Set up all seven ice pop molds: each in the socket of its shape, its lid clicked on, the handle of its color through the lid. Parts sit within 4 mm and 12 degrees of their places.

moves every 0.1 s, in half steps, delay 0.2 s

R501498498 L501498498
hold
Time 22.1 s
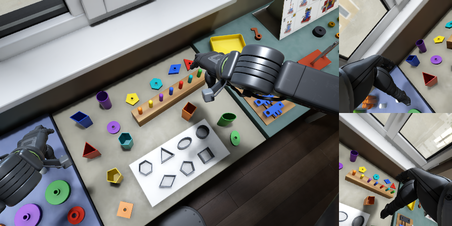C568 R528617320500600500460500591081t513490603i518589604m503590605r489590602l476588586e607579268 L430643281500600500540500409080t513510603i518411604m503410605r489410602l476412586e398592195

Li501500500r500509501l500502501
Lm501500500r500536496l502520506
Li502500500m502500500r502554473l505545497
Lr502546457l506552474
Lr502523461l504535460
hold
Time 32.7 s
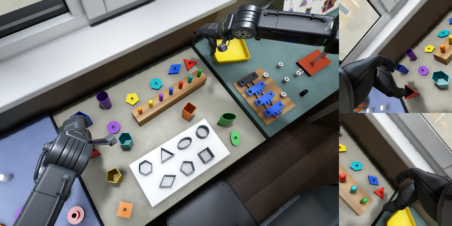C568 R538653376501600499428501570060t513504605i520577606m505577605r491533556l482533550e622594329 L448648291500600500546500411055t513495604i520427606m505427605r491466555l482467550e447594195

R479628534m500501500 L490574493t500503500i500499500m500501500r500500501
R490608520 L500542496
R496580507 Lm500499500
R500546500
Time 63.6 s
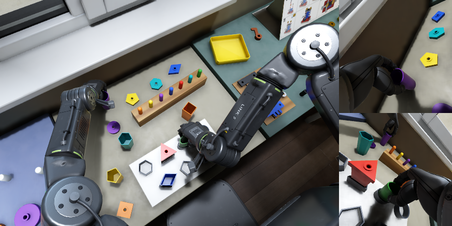C568 R523673296498600500448498585023t513522604i520557605m505558605r491536547l482535543e580588322 L448675335500600500504500400036t513486604i521437605m505438605r491465548l482465543e463604244

Rt500499500i500502500m500502500 Lt501484497i498509498m500506498
Rt500499500i500503500m500503500 L504498497t501485498i499508499m500506499
Rt500498500i500503500m500503500 Lt501486498
R503490499t500494500i500505500m500505500r500499503l500500502
R503474499t500495500l500499502
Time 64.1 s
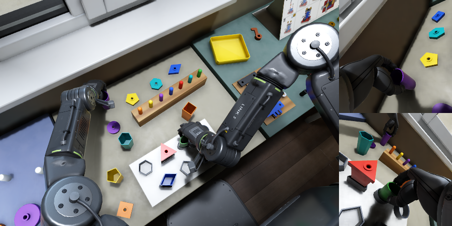C568 R523672296498600500448499585028t512519604i520560605m505560605r491536547l482535543e580588322 L448675335500600500504500400036t513486604i520437605m505437605r492464547l482465543e463603244

R500446504t500495500i500504500m500503500r500498506l501498505e512446490 Lt501487498i499508499m500505499
R499414511500502500500t500492500i500508500m500507500r500500504l500499503e521406479 Li499507499
R497400534500506500500e536390476 L505492494t501488498
R496404567500510500500r500500502l500500501e556412485 L508478488t501489498m500504499
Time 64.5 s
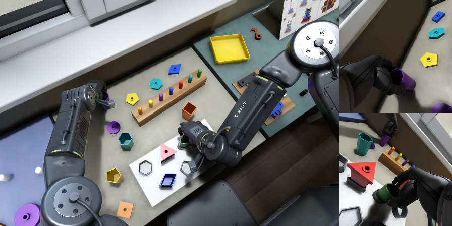C568 R523669296498600500448499585038t512514604i520564605m505565605r491535550l482534545e581585321 L448675335500600500504500400036t513486605i520437606m505437605r492464547l482465543e463603244

R493432601500514500500r500500502l501500501e563450499 L518454477e482464473
R493466623500518500500m500501500e556488514 L533426465500502500500i499506499e473444456
R491496636500520500500r500500501l501500501e540514519 L551406456500506500500t501488498i499507499m500505499e468430442
R490514640500520500500l500500501e525530521 L569396449500510500500t501486498i499508499e474424439
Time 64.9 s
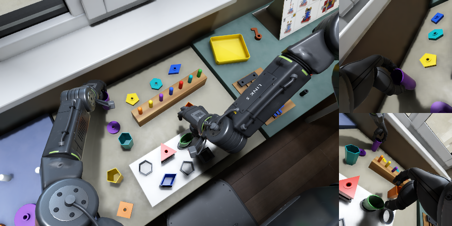C568 R522655305498600500452499588051t512508604i520571605m505571605r491535554l482533548e588570319 L449673334500600500504500400037t513486604i520437606m505437605r492464547l482465543e462600243

R489522641501520498500r500499501l500500501e518548527 L587400449500516500500e479438443
R491526642501520498500l500500501e513564529 L603410453500522500500
R491526642501520498500e506562525 L616424459498528499500t501487498m500506498
R492528643502520501500 L625436463498532499500
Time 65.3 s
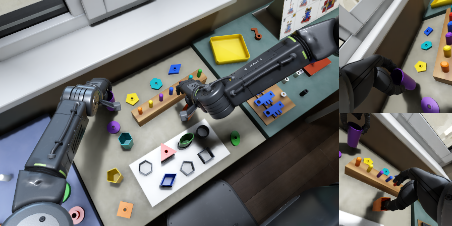C568 R520655327499600500462500592051t512507604i520571605m506571605r491534555l482533549e594573322 L458658327500600500500500400036t513486604i520436606m505437605r492464547l482465543e457588233

R492528643502520501500 L632444467498534499500t501489498i499507498m500505498
R491530641503520499500 L634446468498534499500i499507499m500504499
R491540636503520499500 L635448470498534499500
R491556627503520499500 L633448469498536499500t501485498i499508499m500505499e519468511
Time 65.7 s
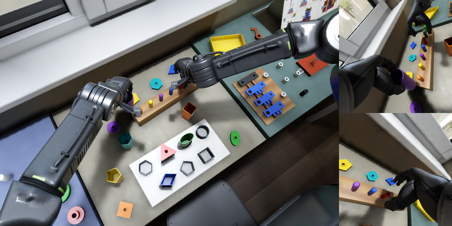C568 R518659350499600499472501596052t512507604i520571605m506571605r491534555l482533549e595582325 L477647321499600500484500401036t513486604i520437606m505437605r492464547l482465543e457581228

R492578607503516499500 L633450469498536499500t501483497i498509498m500507498
R494598581503512499500 L636450468499536497500t501484497
R497602552502508501500e461606490 L636450468499536497500t501485497m500506498
R500590527e469586490 L636448468501536498500t501486498
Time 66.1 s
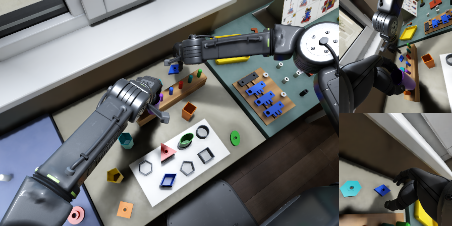C568 R517667371500600499482501598052t512507604i520571605m506571605r491534555l482533549e588593326 L498638316499600500466500406036t513486604i520437606m505437605r492464547l482465543e459575229

R502564510e482562491 L636454468500536500500
R502536501 L638464467500536500500t501484497
L629494469498534499500
L613538473498530499500e540502555
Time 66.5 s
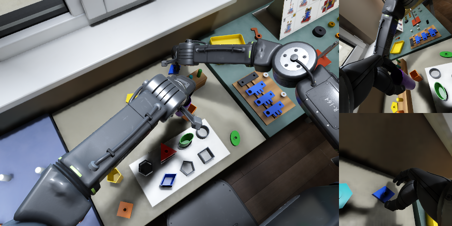C568 R516681378500600499486501599052t512507604i520571605m506571605r491534555l482533549e583607325 L519631312500600500448500414036t513486605i520437605m505438605r492464547l482465543e464570232

L583582480499522497500
L548614488
L523628494
L507634495e515554547
